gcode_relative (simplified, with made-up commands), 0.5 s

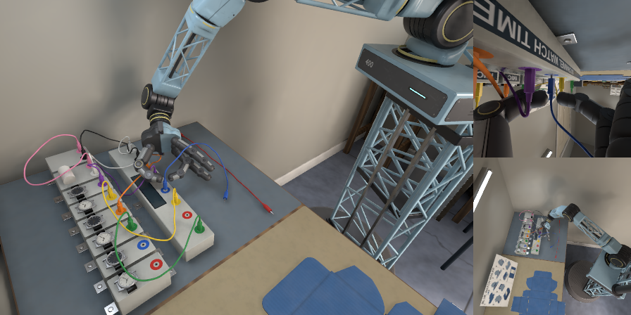R 783 80 79, -5 90 -43, -100 -5 1, 13, tips 0 -19 157, 30 120 161, 0 17 160, -30 123 158. Base. Camera 756 662 612, -22 -76 -61, -97 21 9

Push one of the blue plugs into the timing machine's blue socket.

G91 G1 X0.1 Y8.1 Z3.3 A0.0 B0.0 C0.0 S11.4
M100 (index) 0.0 0.4 0.0
M100 (middle) 0.0 -1.3 -0.3
